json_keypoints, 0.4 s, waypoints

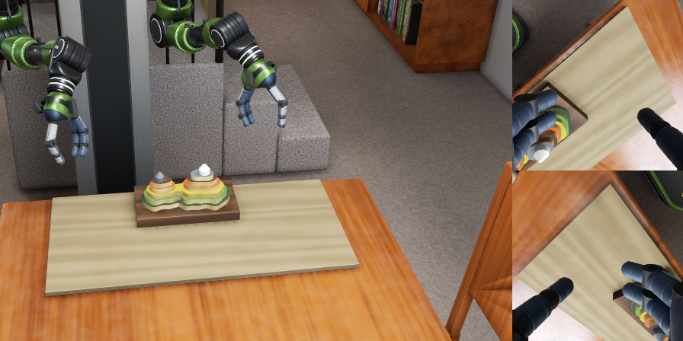R 419 -98 167, 28 10 -95, -79 59 -17, 47, tips 0 -32 145, 12 32 147, -12 32 147. L 392 378 216, 24 12 -96, 66 71 25, 79, tips 0 49 146, 12 -47 147, -12 -48 147. Camera 1977 28 1096, -83 17 -54, 18 98 4
{"right": {"points": [385.4, -110.2, 281.6, 445.6, -118.1, 172.7, 392.6, -78.3, 161.3], "thumb": [0.0, -32.5, 145.2], "index": [11.5, 31.7, 147.0], "middle": [-11.5, 32.0, 146.5]}, "left": {"points": [363.0, 363.5, 331.6, 424.5, 413.0, 228.6, 359.2, 342.9, 203.5], "thumb": [0.0, 48.6, 145.8], "index": [11.5, -47.2, 146.9], "middle": [-11.5, -47.9, 146.7]}}

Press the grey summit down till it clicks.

{"done": true}
